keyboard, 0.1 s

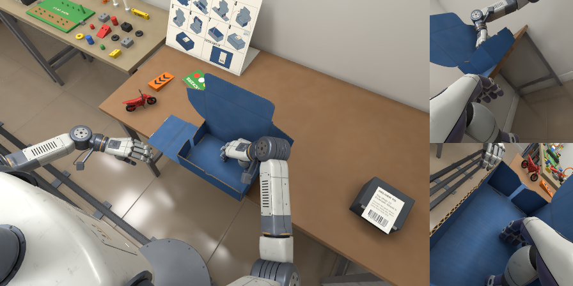R 36 791 371, 1 100 1, -81 0 58, 67, tips 15 6 125, 21 88 125, 4 89 125, -12 90 121, -28 91 108. L -326 852 420, 48 87 -6, -87 49 12, 72, tips 15 -3 125, 21 -89 125, 4 -93 125, -12 -91 121, -27 -93 108. Base. Camera 1588, -4 86 50, 100 5 0

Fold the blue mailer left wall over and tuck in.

R> x16 thumb 0 -3 0 index 0 2 0 middle 0 1 0 L> d10 f3 w9 q1 l2 x13 thumb -1 25 1 index 0 -12 0 middle 0 -5 0 little 0 -1 -1
